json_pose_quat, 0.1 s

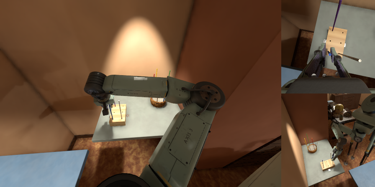R 667 -24 175, 45 -6 -89, -15 -99 -1, 14. Base. Head -24 38. Camera 235 -35 576, 72 -32 -62, -41 -91 0
{"arm": {"position": [0.667, -0.024, 0.175], "rotation": [0.014, 0.970, -0.075, 0.232], "gripper": 0.014}, "base": [0.000, 0.000, 0.000], "head": [-0.422, 0.668]}

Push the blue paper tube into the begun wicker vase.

{"arm": {"rotation": [0.013, 0.970, -0.075, 0.232], "gripper": 0.000}}
